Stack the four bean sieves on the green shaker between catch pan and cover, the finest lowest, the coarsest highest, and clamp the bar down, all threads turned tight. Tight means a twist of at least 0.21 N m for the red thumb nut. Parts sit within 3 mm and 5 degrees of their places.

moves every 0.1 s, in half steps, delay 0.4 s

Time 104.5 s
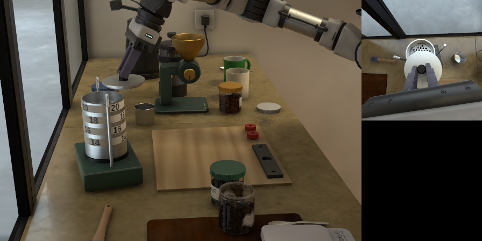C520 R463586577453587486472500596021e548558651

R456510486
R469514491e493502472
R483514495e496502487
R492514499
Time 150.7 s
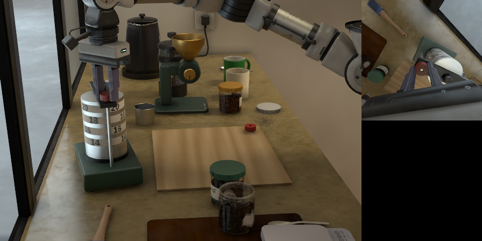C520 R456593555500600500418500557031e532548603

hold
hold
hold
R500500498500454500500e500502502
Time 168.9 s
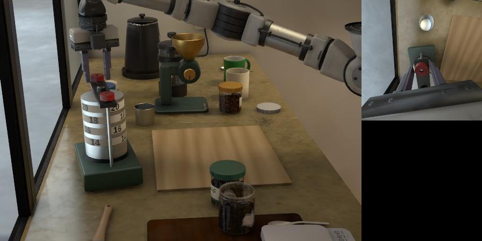C520 R445593592500600500582500557041e530561611

R500498500500434500500
R500500500500474500500
hold
R500500500500500500460
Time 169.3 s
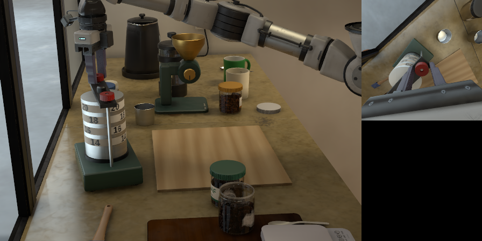C520 R445593592500600500515500599041e529562611

hold
hold
hold
hold
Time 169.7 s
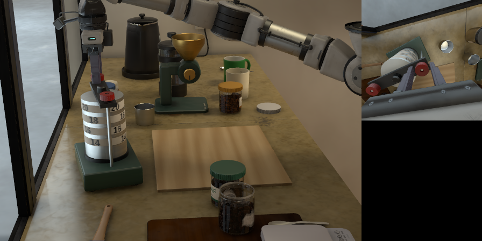C520 R445593592500600500494500600041e529562611

hold
R500500500500546500500
R500500500500592500500e502498499
R500502500500612502500
R500502500501612502500
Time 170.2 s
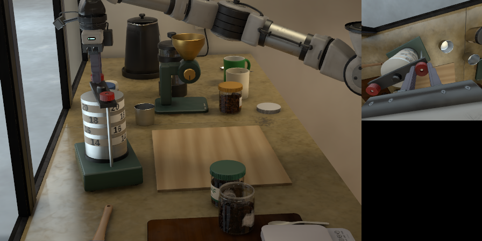C520 R445593592500600500494500600029e529562611

R500500500501612502500e503496505
R500500500501614502500
R500500500502614500500
R500500500502612500500e500494498
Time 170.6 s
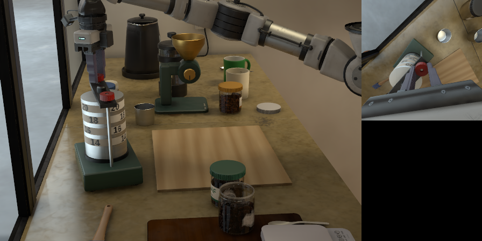C520 R445593592500600500554500584029e529562611

R500500500504612501500
R500500500504614501500
R500500500504614501500e504498501
R500500500504614501500
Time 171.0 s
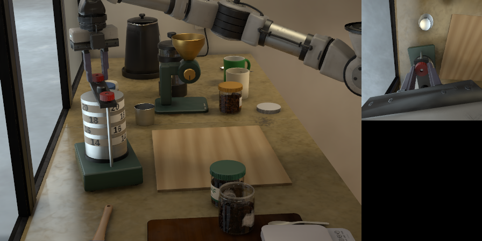C520 R445593592500600499598500518029e530561611

R500502500504612501500e500494498
R500500500504612501500
R500502500504614501500
R500502500504614501500e502494500
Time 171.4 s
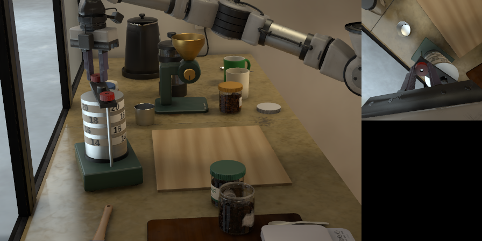C520 R445593592500600499580499440029e530561611

R500500500504612501500
R500500500504612499500
R500500500504614499500e503494495
R500500500504614499500
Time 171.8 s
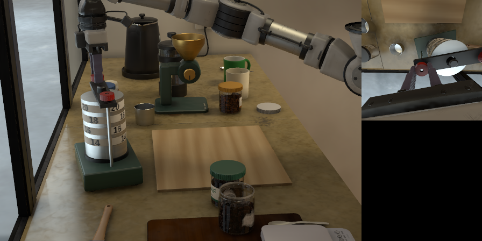C520 R445593592500600499510499401029e530560611

R502500500504614499500
R500500500502612499500e501494494
R500500500502612499500
R500500500502614499500
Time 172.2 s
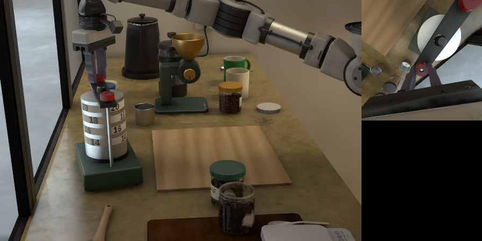C520 R445593592500600499442499418029e530560611

R500500500502614499500e501494494
R500500500502614499500
R500500500502612499500
R500500500502606500512e500494498
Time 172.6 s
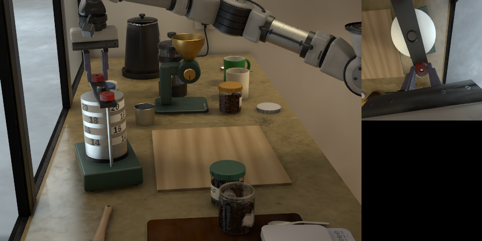C520 R445593592500600499401499486029e531559611

R500500500502568500500
hold
hold
hold
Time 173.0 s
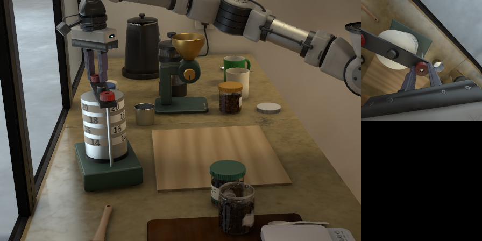C520 R445593592500600499429500570029e531558611

R500500500500500500500
hold
hold
R500502500500454498500
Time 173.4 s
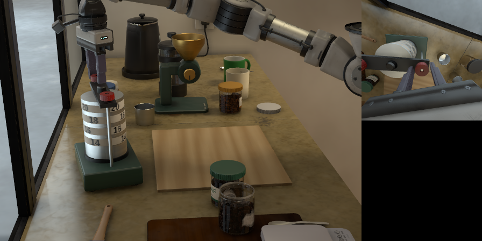C520 R445593592500600500445500583041e531557611

R502500500500408498500
R500500500500388500500e500502502
R500500500498388500500
R500500502498388500500
R500500500499388498500e500502498
R500500500500388498500
